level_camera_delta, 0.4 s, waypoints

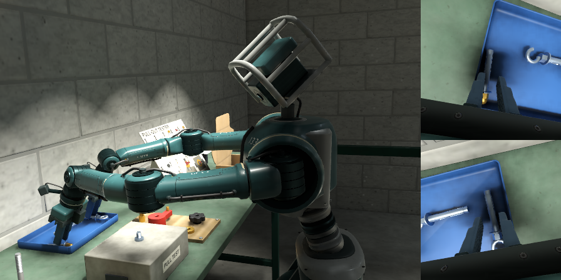R -429 473 1300, -40 91 13, 30 0 95, 28. L -455 471 1089, -38 91 14, 28 -3 96, 21. Base. Camera 509, -1 18 98, 100 4 0

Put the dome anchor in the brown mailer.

R500516501500500500500 L501508503 B500500500
